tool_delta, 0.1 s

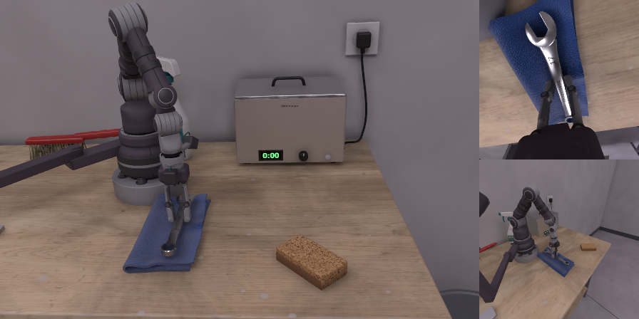R -140 459 769, 0 100 0, 100 0 -6, 17. Camera 497, -2 41 91, 100 5 0

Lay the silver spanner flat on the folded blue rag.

R497495511501500501515
